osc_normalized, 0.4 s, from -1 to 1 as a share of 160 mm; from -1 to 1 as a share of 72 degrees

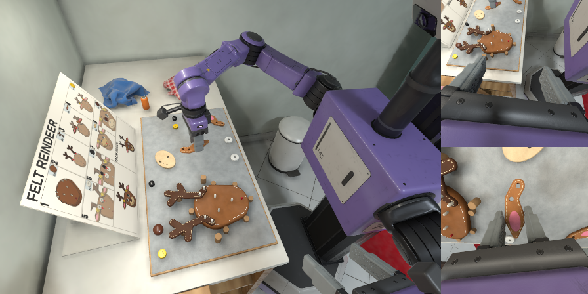R 498 -169 92, -3 8 -100, 23 -97 -8, 35. L 303 254 239, 17 -82 -55, -98 -9 -18, 94. Base. Camera 539 332 661, -15 -63 -76, -98 17 6

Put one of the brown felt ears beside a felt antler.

[-0.022, 0.267, -0.003, 0.088, -0.073, 0.402, 0.97, 0.000, 0.000, 0.000, 0.000, 0.000, 0.000, -1.00, 0.000, 0.000, 0.000]
